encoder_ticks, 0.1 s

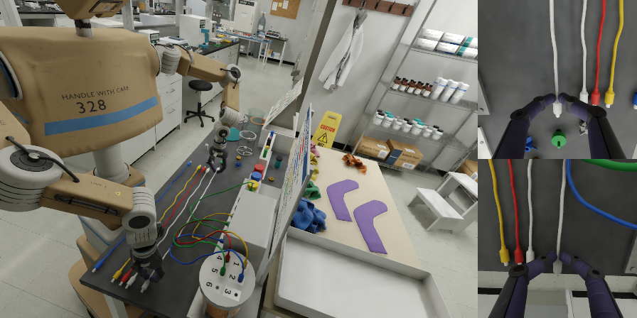R joints 75 8 -112 60 -61 -2 127, 424 -163 39, 0 0 -100, 95 31 0, 2, tips 0 -8 146, 0 10 146. L joints 69 62 -113 110 -52 -23 150, 251 385 39, 0 0 -100, -95 -30 0, 2, tips 0 9 146, 0 -9 146. Torso joints 618. Base. Camera 748 -362 752, -38 73 -57, 82 54 16
2896,2134,772,2725,1351,2025,3491,2,0,-8,146,0,10,146,2832,2758,761,3305,1454,1787,3752,2,0,9,146,0,-9,146,618,0,0,2048

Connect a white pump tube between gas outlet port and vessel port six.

2922,2200,794,2880,1318,1980,3561,0,0,-3,143,0,2,143,2844,2793,763,3395,1416,1753,3802,0,0,4,143,0,-2,143,618,0,0,2048
